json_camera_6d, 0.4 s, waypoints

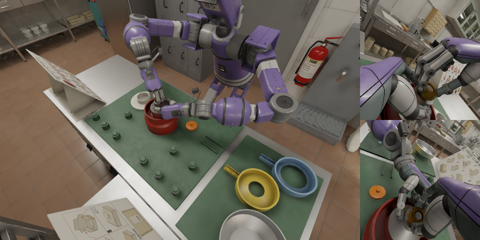R -100 -101 790, 3 63 77, 37 71 -60, 28, tips 14 25 124, 24 68 125, 5 68 125, -10 41 60. L -96 -79 809, -56 -39 73, 80 -47 36, 26, tips 15 -18 124, 15 -74 125, 6 -44 65, -10 -42 57. Base. Camera 1585, -4 -64 -77
{"right": {"position": [-0.100, -0.101, 0.790], "rotation": [0.927, -0.308, 0.215, 0.374, 0.710, -0.596], "gripper": 0.028, "thumb": [0.014, 0.025, 0.124], "index": [0.024, 0.068, 0.125], "middle": [0.005, 0.068, 0.125], "ring": [-0.010, 0.041, 0.060]}, "left": {"position": [-0.096, -0.079, 0.809], "rotation": [-0.206, -0.790, -0.578, 0.804, -0.473, 0.360], "gripper": 0.026, "thumb": [0.015, -0.018, 0.124], "index": [0.015, -0.074, 0.125], "middle": [0.006, -0.044, 0.065], "ring": [-0.010, -0.042, 0.057]}, "base": [0.000, 0.000, 0.000]}

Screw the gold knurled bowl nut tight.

{"right": {"position": [-0.099, -0.100, 0.791], "rotation": [0.914, 0.288, -0.285, -0.403, 0.714, -0.572], "gripper": 0.013, "thumb": [0.016, 0.037, 0.122], "index": [0.023, 0.062, 0.124], "middle": [0.006, 0.061, 0.123], "ring": [-0.010, 0.042, 0.057]}, "left": {"position": [-0.095, -0.078, 0.809], "rotation": [-0.206, -0.790, -0.578, 0.804, -0.473, 0.361], "gripper": 0.011, "thumb": [0.015, -0.027, 0.123], "index": [0.017, -0.065, 0.124], "middle": [0.006, -0.045, 0.064], "ring": [-0.010, -0.043, 0.056]}, "base": [0.000, 0.000, 0.000]}
